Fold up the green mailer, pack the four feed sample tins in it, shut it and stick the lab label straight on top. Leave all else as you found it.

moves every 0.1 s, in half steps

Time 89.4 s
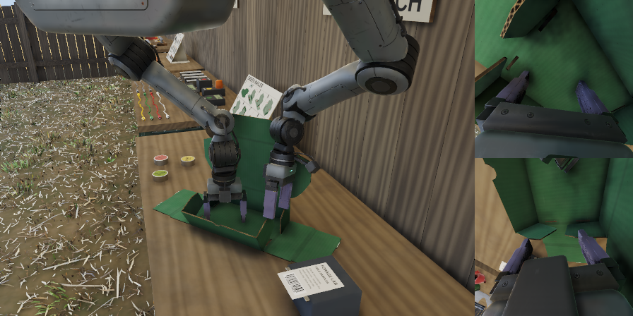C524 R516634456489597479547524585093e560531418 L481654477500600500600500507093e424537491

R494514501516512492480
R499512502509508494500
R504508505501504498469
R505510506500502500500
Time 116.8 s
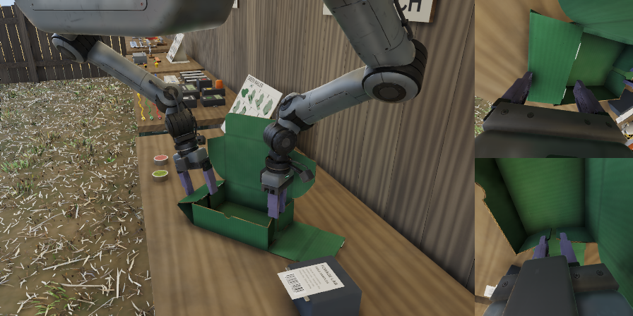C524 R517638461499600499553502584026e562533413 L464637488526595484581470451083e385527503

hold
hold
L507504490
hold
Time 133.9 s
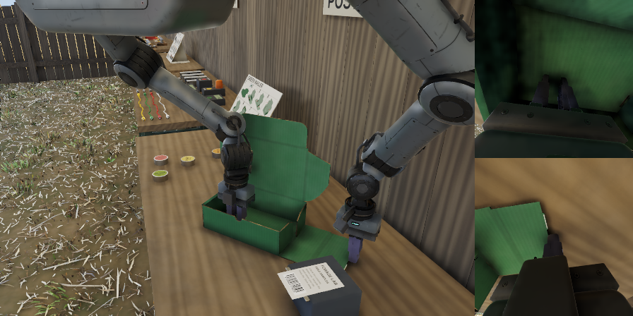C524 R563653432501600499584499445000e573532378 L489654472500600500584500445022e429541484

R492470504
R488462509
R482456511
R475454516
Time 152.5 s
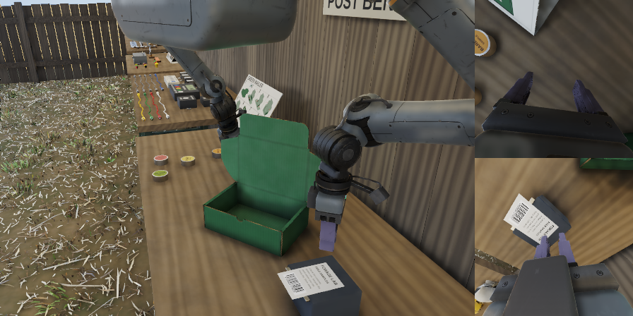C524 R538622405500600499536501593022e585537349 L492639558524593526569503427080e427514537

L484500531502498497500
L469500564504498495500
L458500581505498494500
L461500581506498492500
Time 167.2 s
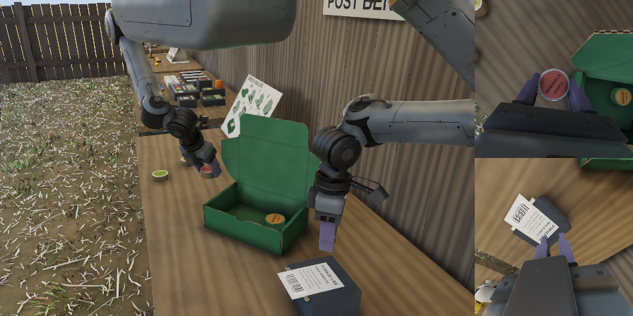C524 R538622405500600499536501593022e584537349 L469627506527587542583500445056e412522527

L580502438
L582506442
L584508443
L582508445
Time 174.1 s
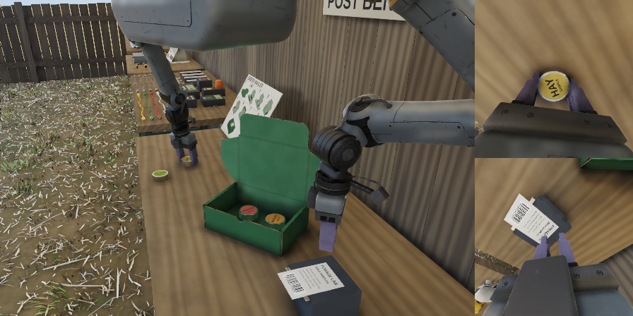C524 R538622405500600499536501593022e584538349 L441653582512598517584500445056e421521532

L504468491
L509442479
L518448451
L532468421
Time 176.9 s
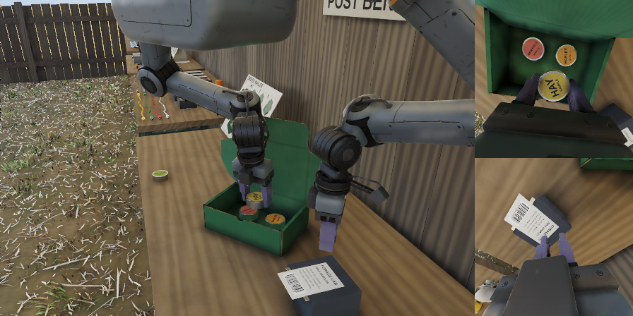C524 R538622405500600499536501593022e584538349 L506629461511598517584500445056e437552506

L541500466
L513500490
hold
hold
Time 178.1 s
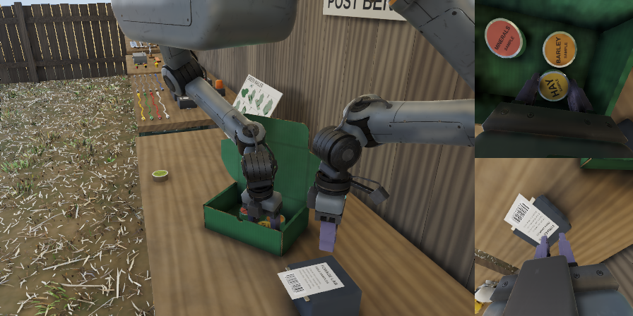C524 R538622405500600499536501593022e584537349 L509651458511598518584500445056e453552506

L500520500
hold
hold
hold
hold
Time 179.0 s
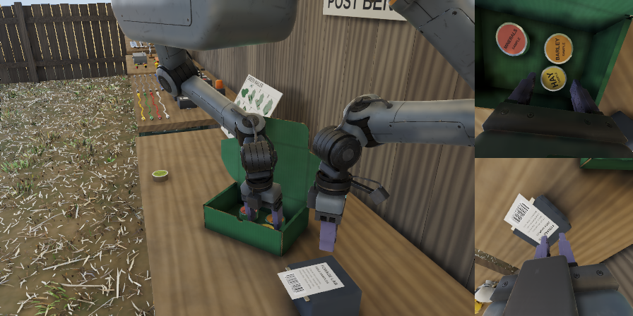C524 R538622405500600499536501593022e584537349 L508641458511598517584500445070e450552506

L470414520
L449442541500498500500
L430470560500496500500
L422486569
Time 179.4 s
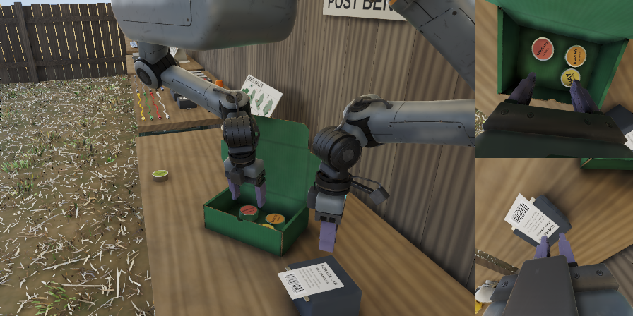C524 R538622405500600499536501593022e584537349 L498630466511598517585500447070e434547511

L422494569500496500500
L421496568500496500500
L421496568500496500500
L422498569
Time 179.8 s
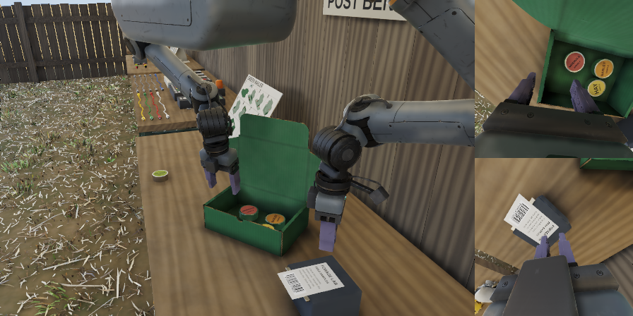C524 R538622405500600499536500593022e584537349 L479629483511598518586500449070e423529527

L422500569500496500500
L424502570
L426506572500496500500
L427508573500496500500
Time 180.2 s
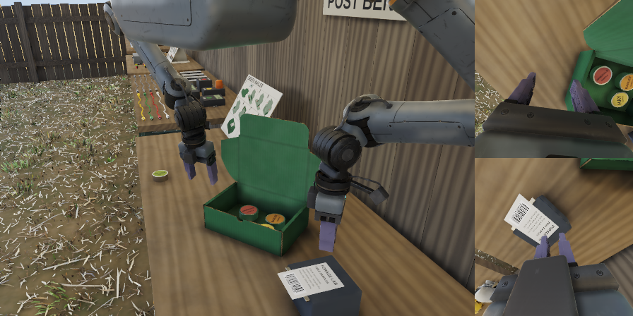C524 R538622405500600499536501593022e584537349 L462630499510598518588500452070e411513531

L427510573500496500510
L429510574500496500500
L430510572500496500500
L430510575500496500500
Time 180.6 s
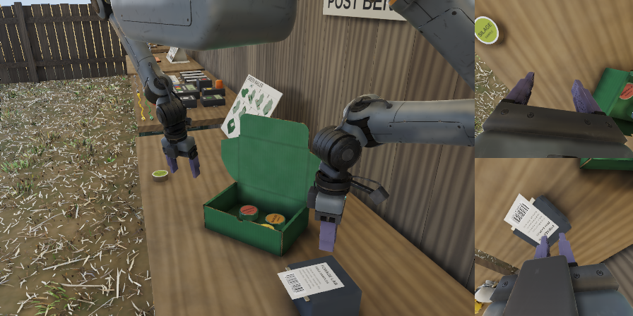C524 R538622405500600499536501593022e584537349 L446632515510598518589500454080e402502530

L432512576500496500500
L435516579500496500500
L439518580500496500500
L440518582502494501500
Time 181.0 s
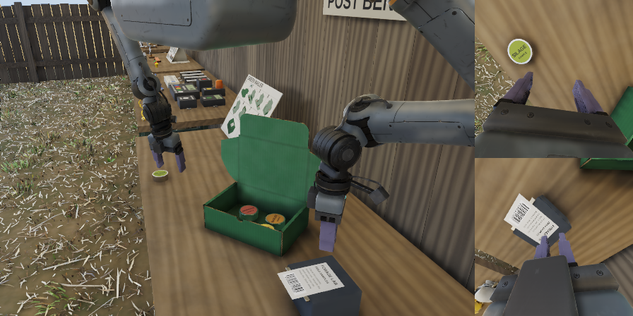C524 R538622405500600499536501593022e584537349 L434635530509598518590499457080e399496530

L443518582
L441520581500496500500
L446518574500496500500
L468510546
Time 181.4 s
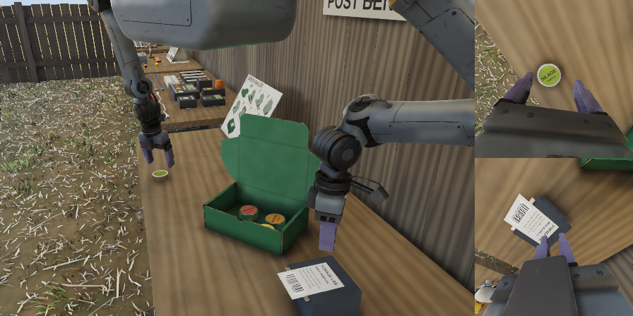C524 R538622405500600499536501593022e584537349 L420639549508598519592500460080e399497529

L491502516500498500500
L500500500
hold
L500506500
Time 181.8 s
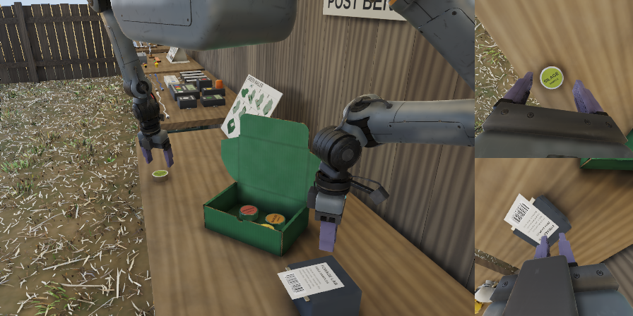C524 R538622405500600499536501593022e584537349 L420640550508598519592500461080e399497530

L498534499
L498562499e532556504
L500564497
L502548501
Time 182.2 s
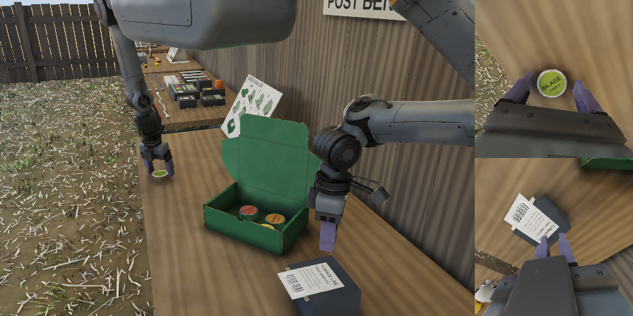C524 R538622405500600499536501593022e584537349 L420651550509598519592499461080e404507530

L497526500502500501500
hold
hold
L500498500500500500470
hold
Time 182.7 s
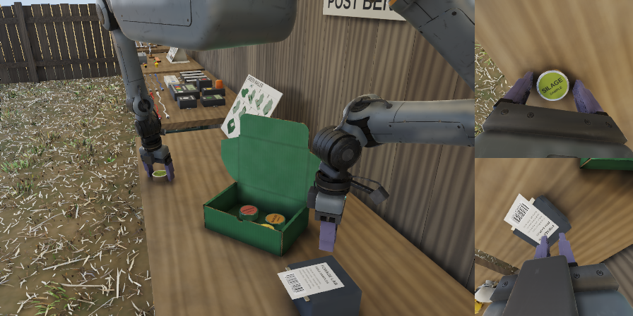C524 R538622405500600499536501593022e584537349 L420653550508598519592500460080e406510529

L500500500
hold
hold
hold
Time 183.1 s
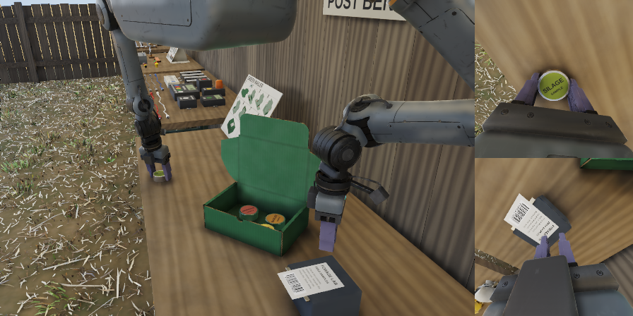C524 R538622405500600499536501593022e584537349 L420653550508598519592500460057e406510529

hold
hold
L501494498
L507466490
L517440481
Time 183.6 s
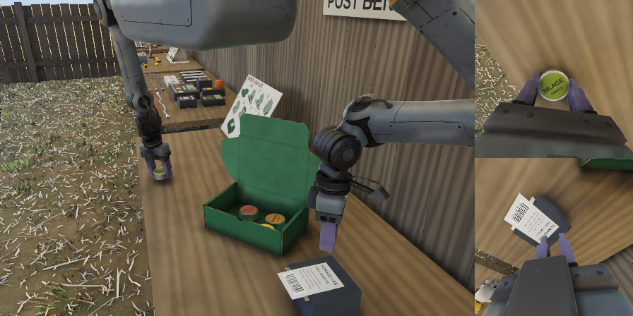C524 R538622405500600499536501593022e584537349 L421648548508598520592500461056e404507530

L538446456500502500500
L559466432500504500500
L569480419500504500500
L569484419500504500500
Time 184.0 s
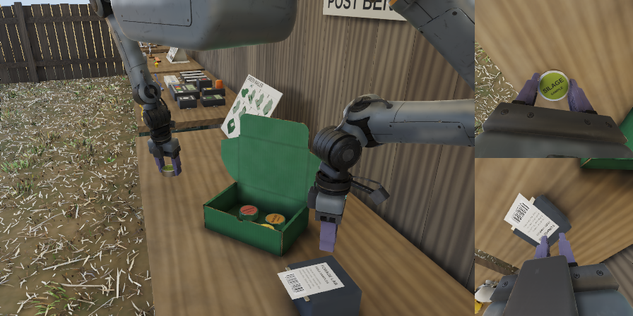C524 R538622405500600499536501593022e584537349 L433641534508598520591501458056e401501530

L568484421500504500500
L571482420498504499500
L571480420498504499500
L568476424500506500500
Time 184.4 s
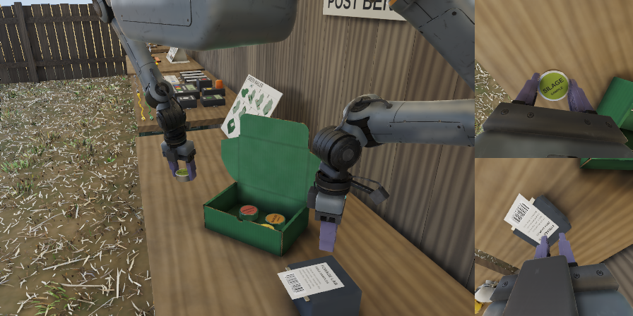C524 R538622405500600499536501593022e584537349 L449636516509598519589500455056e403504530

L570474425500506500500e528526506
L570472425500504500500
L571476423500504500500
L569480422500506500500
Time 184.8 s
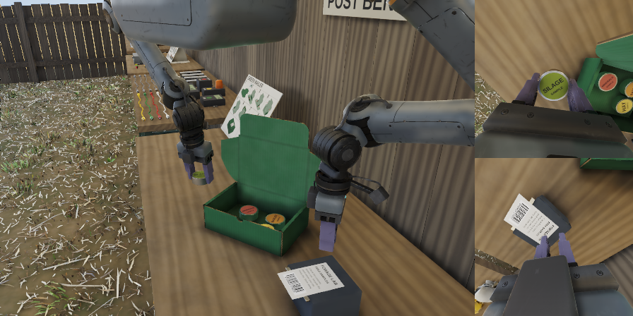C524 R538622405500600499536501593022e584537349 L464631499510598519588500452056e410511531

L571486423500506500500
L572492422500506500500
L572498422499506502500
L571502420499506502500
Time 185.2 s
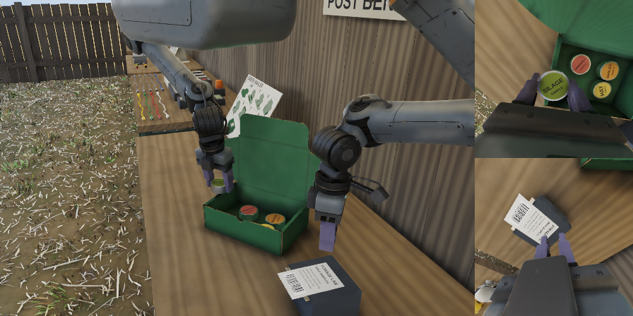C524 R538622405500600499536501593022e584537349 L480629482511598518585500448056e421526528

L571504423500506500500
L563504430500506500500
L537502458
L510500487
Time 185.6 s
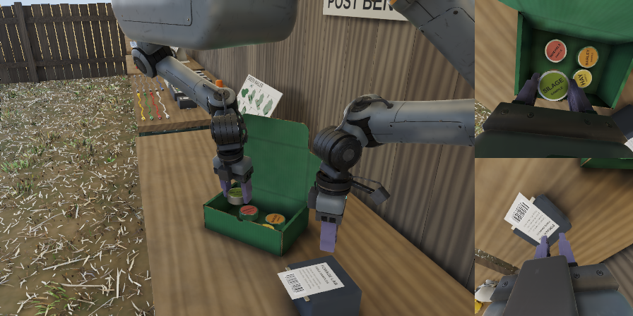C524 R538622404501600499536501593022e584537349 L491630470511598518584501445056e431540519

hold
hold
L501542498
L500582500
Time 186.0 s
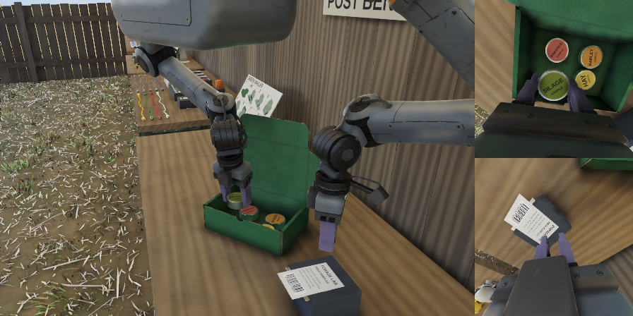C524 R538622405500600499536501593022e584537349 L490636470511598518584501445056e433540519

L500588503
L499576502
L499558502
L500538500500500500515
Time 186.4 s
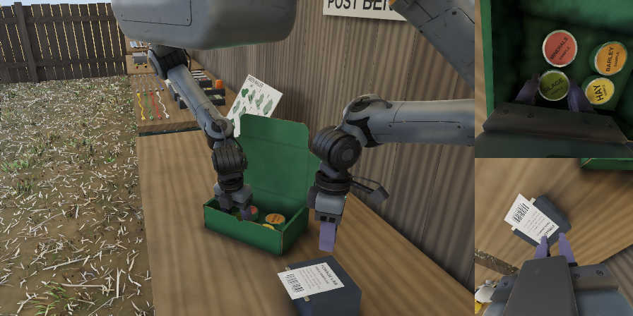C524 R538622405500600499536501593022e584537349 L490651470511598518584501445056e442543518

L500520500
hold
hold
hold
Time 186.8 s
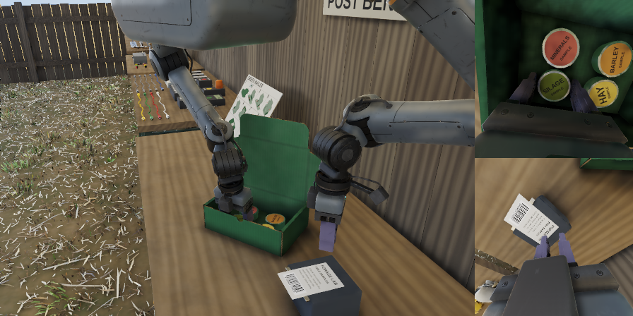C524 R538622405500600499536501593022e584537349 L490653470511598518584501445071e442543517

hold
hold
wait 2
R500500500500500500508 L500456497
L496418495
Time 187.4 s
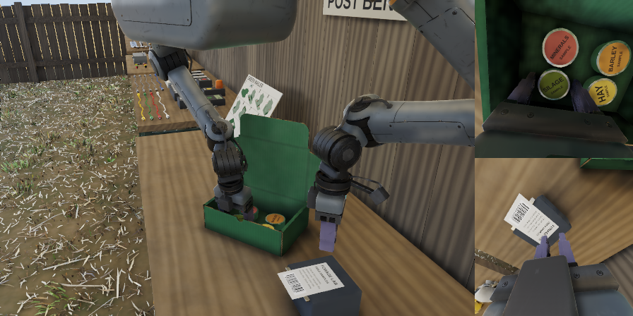C524 R538622405500600499536501593022e584537349 L491649470511598518583501445071e441542518

L495420496
L496438495
L498444493
L493446500500500500460
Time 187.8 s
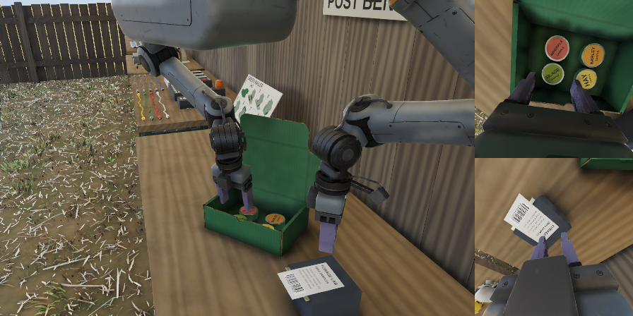C524 R538622405500600499536501593030e584537349 L490634469511598518583500445071e433540520

L471456525500508500500
L449464554499516502500
L438464571500520503500
L435464569499520504500
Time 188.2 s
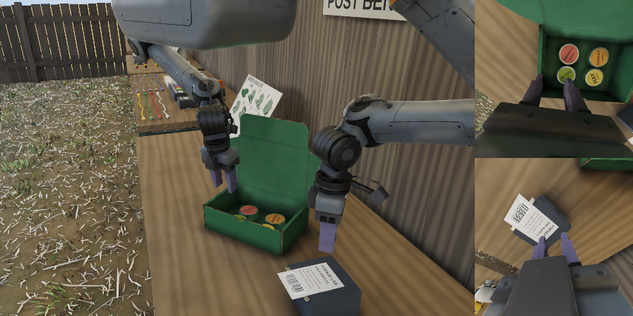C524 R538622405500600499536500593030e584537349 L480625479512598516577501437035e424527528

L436464564498520503500
L436464567498520503500
L437464570498522503500
L445460569499522502500
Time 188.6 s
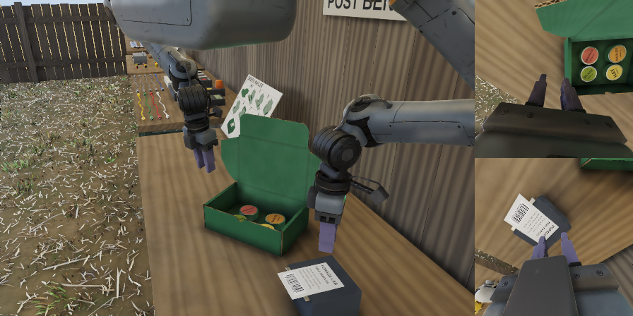C524 R538622405500600499536501593030e584537349 L468618492511598513568502427031e409505533

L468450569499526502500
L498444569498530503500
L534442558498528503500
L559442545499526502500
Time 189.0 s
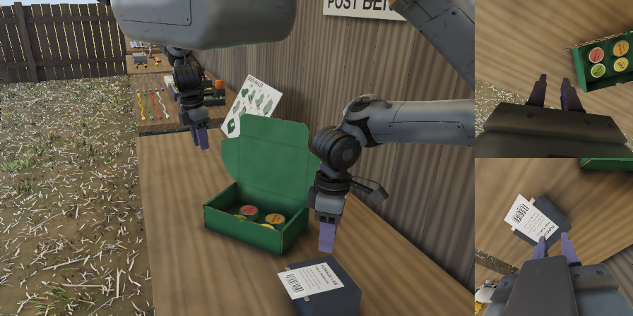C524 R538622405500600499536500593030e584537349 L465605508512599509549502413031e401491532

L575444534499524502500
L579446532499524504500
L580448531500524503500
L581448526499522502500e564508528
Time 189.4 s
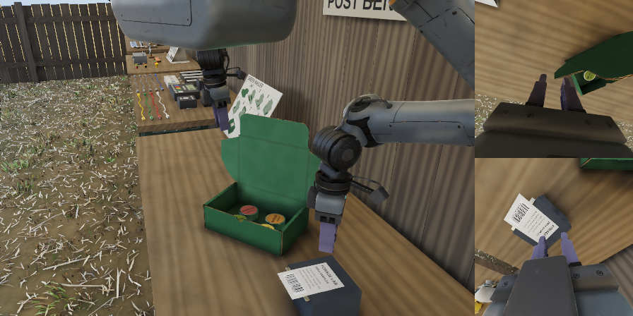C524 R538622405501600499536501593030e584537349 L482592515513599506532502405031e410494537

L582448517498524503500e573508530
L586448513499526502500
L587454501499526502500
L589456492497526500500e589496522
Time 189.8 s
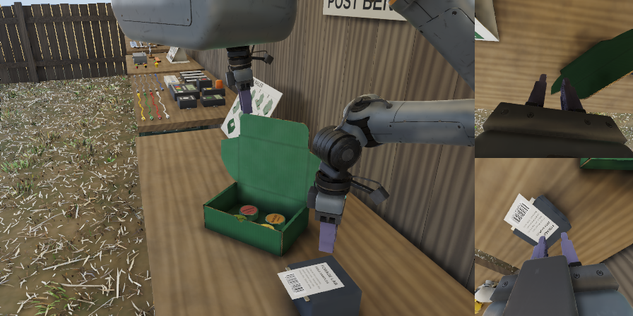C524 R538622405500600499536501593030e584537349 L500581518512599502514501401031e427496542

L591456486498526499500e595476520
L589456485500526500500e597458518
L589458482498528499500e601448509
L583462483497526500500e590444503
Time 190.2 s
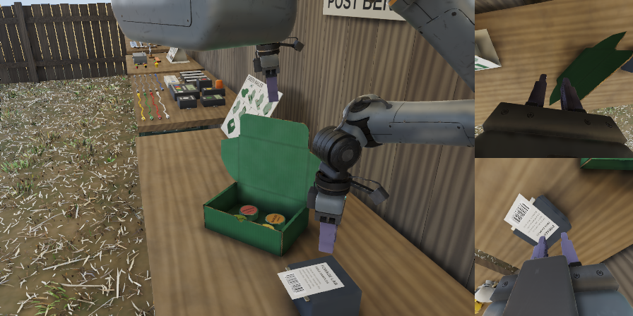C524 R538622405500600499536501593030e584538349 L520572514513599498493499400031e448487546

L550476490e553460500
L515492496500504500500
hold
hold
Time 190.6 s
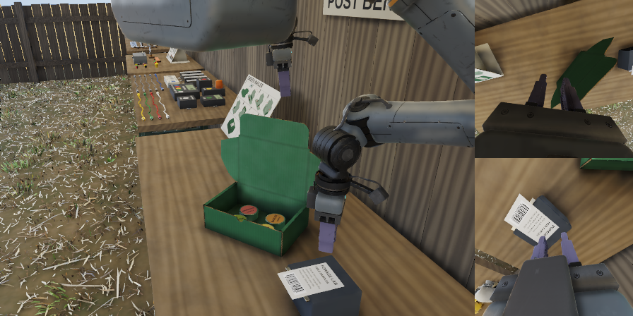C524 R538622405500600499536501593030e584538349 L527568513512599497486499401031e455482546

B499500500
B493502501
B483506502
B470510503
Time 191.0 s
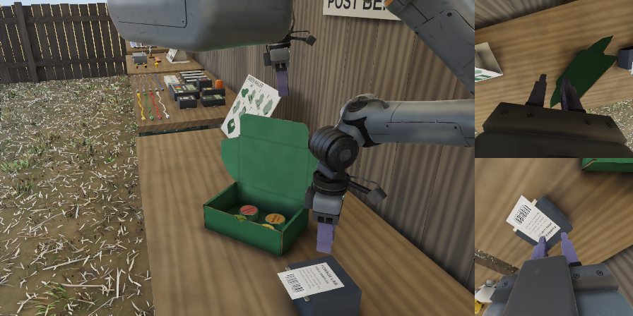C524 R535622404501600499536500593030e581538348 L524568512512599497487499401031e451482544

B459514504
B451517505
B445518505
B442519505
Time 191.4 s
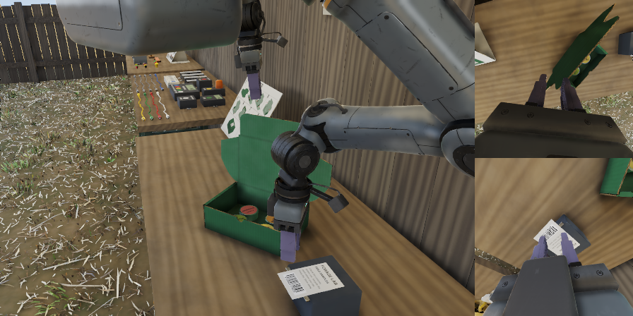C524 R514622397500600499534501594030e562538342 L502568505512599497488499401031e429482536

B441519506
B444519506
B450517505
B458514504
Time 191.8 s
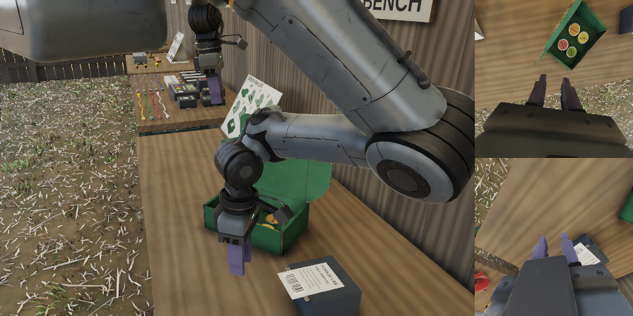C524 R492622389500600499533501594030e538538334 L478569496512599497490499401031e402482526

B468511503
B479507502
B491503501
hold
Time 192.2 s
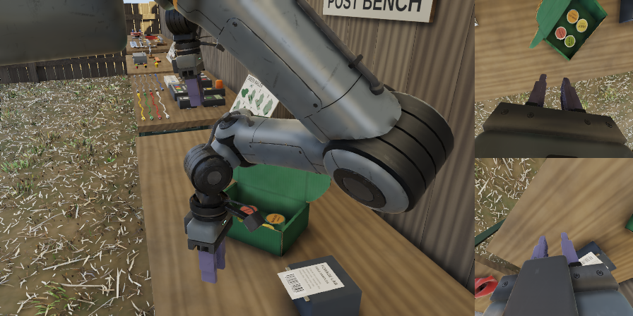C524 R479622384500600499532501595030e529538331 L464569492512599497490499400031e391482522

hold
hold
hold
hold
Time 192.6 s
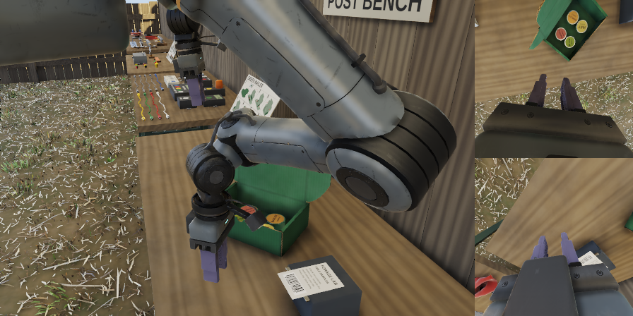C524 R480622384500600499532501595030e529538331 L465569492512599498490499400031e392482522

hold
R527488531502502501500e526478532 L505510506500506500500
R554476558500504503500e550454560 L511520516500510500500
R570468573500506503500e553442566 L516522522498512499500
